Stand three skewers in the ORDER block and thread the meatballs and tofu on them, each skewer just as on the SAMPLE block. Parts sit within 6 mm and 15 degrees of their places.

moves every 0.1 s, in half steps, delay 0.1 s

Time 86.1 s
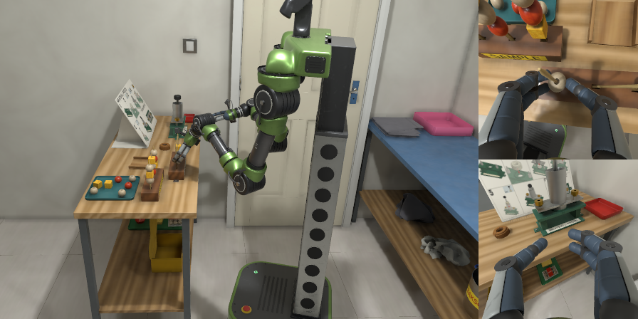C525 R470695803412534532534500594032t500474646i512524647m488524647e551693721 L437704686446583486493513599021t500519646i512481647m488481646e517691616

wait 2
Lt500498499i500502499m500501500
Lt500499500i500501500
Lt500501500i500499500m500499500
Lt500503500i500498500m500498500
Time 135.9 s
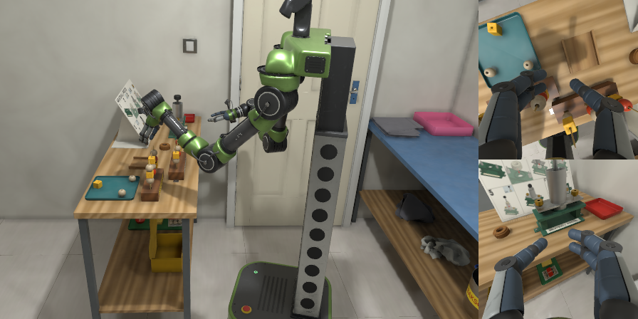C525 R470695803412534532534500594032t500474646i512524647m488524647e551693721 L402684683469594515541498591035t500527645i512474646m488474646e479672621

L449606427500524488500
L454600434498520489500
L459590441497518491500
L469572455499514494500
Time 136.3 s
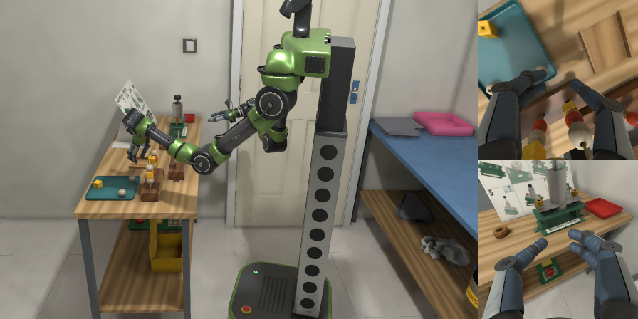C525 R470695803412534532534500594032t500474646i512524647m488524647e551693721 L394701672478596518552496585035t500527645i512474646m488474646e474669616

L477552466499512496500
L487528480
hold
hold
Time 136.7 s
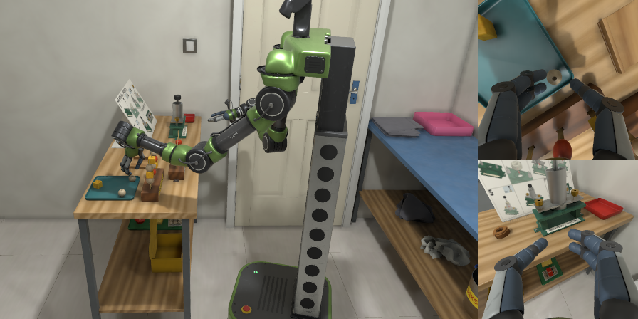C525 R470695803412534532534500594032t500474646i512524647m488524647e551693721 L390710667482596519558495582035t500527645i512474646m488474646e471667614

hold
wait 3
L502510498
L502520498
L502532498
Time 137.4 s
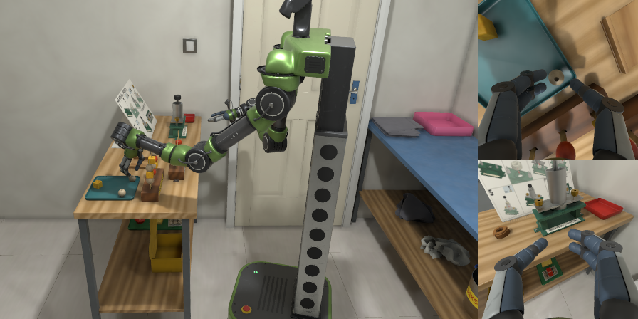C525 R470695803412534532534500594032t500474646i512524647m488524647e551693721 L390711666482597519558495581035t500527645i512474646m488474646e471667614

L502534498502500500500
L502534498
L503528496
L503518496
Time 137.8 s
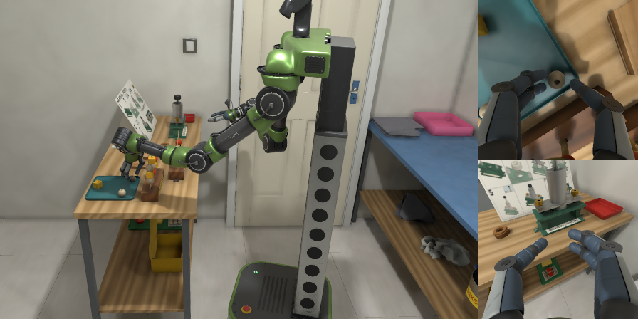C525 R470695803412534532534500594032t500474646i512524647m488524647e551693721 L390716666482596519558495581035t500527645i512474646m488474646e472667614

hold
L502502498
hold
hold
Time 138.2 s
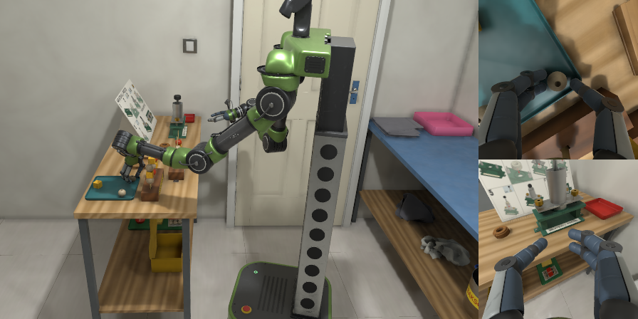C525 R470695803412534532534500594032t500474646i512524647m488524647e551693721 L390719666482596519558495581035t500527645i512474646m488474646e472668614

hold
Lt500496500i500504500m500504500
hold
Lt500496500i500504500m500504500
Lt500496500i500504500m500504500
Lt500496500i500504500m500504500
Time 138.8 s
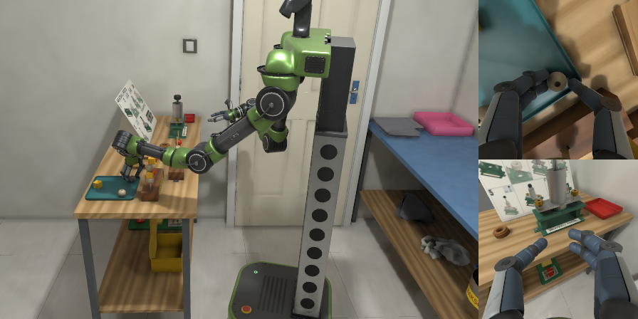C525 R470695803412534532534500594032t500474646i512524647m488524647e551693721 L390719666482596519558495581029t500523645i512478646m488478646e472668614

Lt500496500i500504500m500504500
Lt500501500i500499500m500504500
Lt500498499i500501499m500501499
Lt500497499i500502499
